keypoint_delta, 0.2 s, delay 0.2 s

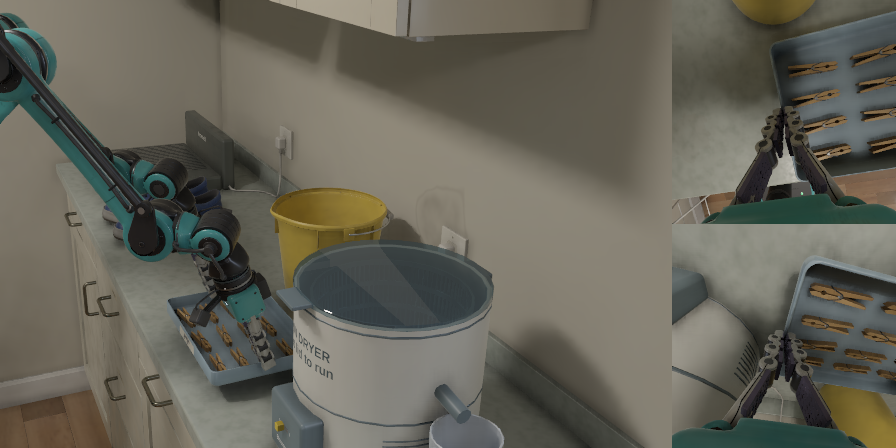R -102 719 1194, 29 95 14, -44 0 90, 2. L -233 718 1460, 29 95 14, 44 0 -90, 2. Camera 787, 1 36 93, 100 -3 0

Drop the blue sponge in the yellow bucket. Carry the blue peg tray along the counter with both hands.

R498499503498500505502500497 L498499504499501505503500497
